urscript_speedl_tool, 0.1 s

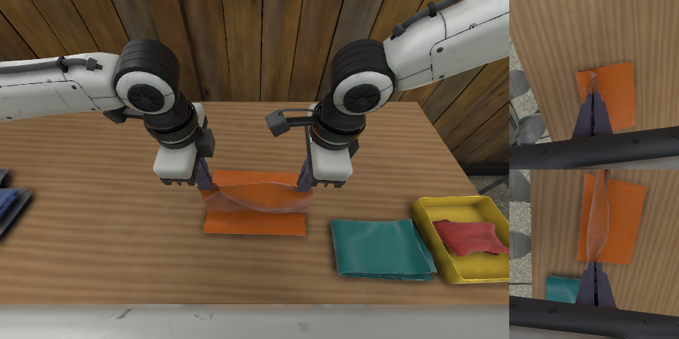R 104 395 242, -5 100 8, 5 -8 100, 3. L -104 396 247, 4 99 9, 5 -9 99, 3. Base. Head 0 55. Camera 1351, 0 81 58, 100 0 0

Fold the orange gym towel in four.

speedl(in_tool([0.016, -0.141, -0.007, -0.10, 0.00, -0.07]), a=5) # right
rq_move(251) # right
speedl(in_tool([-0.004, -0.133, -0.017, -0.13, -0.01, -0.01]), a=5) # left
rq_move(250) # left
set_base([0.000, 0.000, 0.00])
set_head([0.00, 0.00])
